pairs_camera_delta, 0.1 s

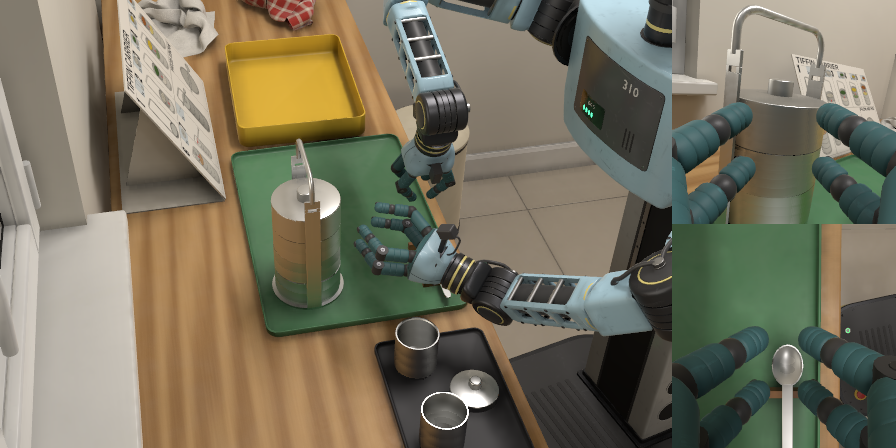R 145 -68 1681, -8 47 88, 98 -14 16, 16, tips 19 -16 131, 19 16 131, -19 16 131, -19 -17 132. L 57 6 1495, -86 -47 22, 50 -65 57, 36, tips 19 26 131, 19 -26 131, -19 -26 131, -19 26 131. Base. Camera 1151, 0 -76 -65

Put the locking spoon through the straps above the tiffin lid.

R: position x=+12 y=+35 z=-22 rotation rx=-0.7 ry=+0.0 rz=+0.0 grip=-1 index index_x=+0 index_y=+0 index_z=+0 middle middle_x=+0 middle_y=+0 middle_z=+0 ring ring_x=+0 ring_y=+0 ring_z=+0 | L: position x=+0 y=+5 z=+1 rotation rx=+0.6 ry=+0.3 rz=+2.4 thumb thumb_x=+0 thumb_y=+0 thumb_z=+0 index index_x=+0 index_y=+0 index_z=+0 middle middle_x=+0 middle_y=+0 middle_z=+0 ring ring_x=+0 ring_y=-1 ring_z=+0 | base forward=+0 left=+0 turn_left=+0.0
